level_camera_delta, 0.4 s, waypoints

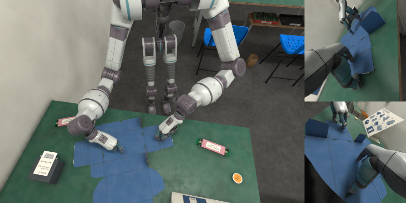R -242 909 234, 0 100 -1, 87 0 -50, 71, tips 20 -5 153, 21 119 154, 9 55 80. L 72 925 292, 7 96 -29, 85 9 52, 30, tips 23 -23 135, 24 -92 135, 8 -55 93. Base. Camera 930, -2 86 50, 100 2 0

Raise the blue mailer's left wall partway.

R499517500501500500485t501503501i501498500m500499505 L486473496500500501487t503497499i500500500m500501499 B500500500
